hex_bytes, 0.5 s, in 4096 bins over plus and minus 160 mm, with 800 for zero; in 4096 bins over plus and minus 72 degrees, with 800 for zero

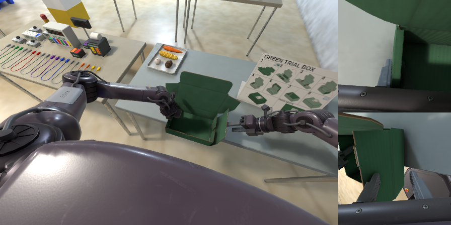R 314 586 251, -58 78 25, 75 63 -21, 53. L 21 686 386, 12 92 37, 95 0 -32, 10. Base. Camera 1509, 0 87 50, 100 0 0

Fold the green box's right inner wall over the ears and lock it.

9976549FB76F8827AA7588017FB803800800800ECA800800800
